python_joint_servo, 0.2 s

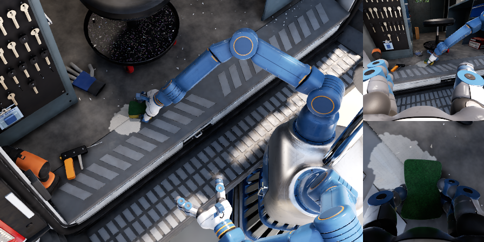R joints 20 63 24 80 79 -30 -25, 683 -205 688, 58 -5 -82, 1 -100 7, 43, tips 0 -34 117, 16 32 118, -14 32 118. L joints 52 14 18 126 78 68 -60, 436 219 975, 59 -80 -7, -80 -60 -1, 115, tips 0 72 116, 15 -71 117, -15 -71 117. Torso joints 25. Camera 476 637 2252, 3 -46 -89, -100 -9 2
right.servo_j([0.349, 1.100, 0.414, 1.398, 1.382, -0.519, -0.434])
right.gripper.move(0.043)
right.move_thumb(0.000, -0.034, 0.117)
right.move_index(0.016, 0.032, 0.118)
right.move_middle(-0.014, 0.032, 0.118)
left.servo_j([0.902, 0.242, 0.322, 2.205, 1.356, 1.191, -1.039])
left.gripper.move(0.115)
left.move_thumb(0.000, 0.072, 0.116)
left.move_index(0.015, -0.071, 0.117)
left.move_middle(-0.015, -0.071, 0.117)
torso.move(0.025)

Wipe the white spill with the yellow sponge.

right.servo_j([0.403, 1.083, 0.417, 1.389, 1.419, -0.485, -0.511])
right.gripper.move(0.028)
right.move_thumb(0.000, -0.029, 0.116)
right.move_index(0.015, 0.029, 0.117)
right.move_middle(-0.015, 0.029, 0.117)
left.servo_j([0.902, 0.241, 0.322, 2.204, 1.356, 1.191, -1.036])
